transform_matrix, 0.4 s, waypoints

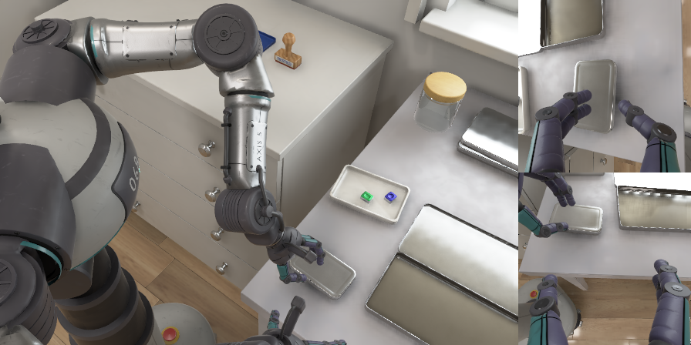R 320 -153 84, 53 47 -71, 75 -64 14, 83, tips 0 -50 96, 8 49 97, -8 49 97. L 348 -43 57, 54 -9 -84, -70 -61 -38, 24, tips 0 18 96, 8 -17 97, -8 -17 97. Camera 228 -396 713, 8 64 -76, 99 -13 0
right matrix: 0.386 0.752 0.534 0.320 0.608 -0.643 0.467 -0.153 0.694 0.144 -0.705 0.084; gripper: 0.083; thumb: 0.000 -0.050 0.096; index: 0.008 0.049 0.097; middle: -0.008 0.049 0.097
left matrix: 0.476 -0.697 0.536 0.348 -0.787 -0.610 -0.095 -0.043 0.393 -0.377 -0.839 0.057; gripper: 0.024; thumb: 0.000 0.018 0.096; index: 0.008 -0.017 0.097; middle: -0.008 -0.017 0.097

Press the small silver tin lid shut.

right matrix: 0.386 0.752 0.534 0.320 0.608 -0.643 0.466 -0.153 0.694 0.144 -0.706 0.084; index: 0.008 0.049 0.096; middle: -0.008 0.049 0.096
left matrix: 0.476 -0.698 0.535 0.308 -0.787 -0.610 -0.095 -0.015 0.392 -0.376 -0.839 0.112; gripper: 0.057; thumb: 0.000 0.036 0.096; index: 0.008 -0.035 0.097; middle: -0.008 -0.035 0.097
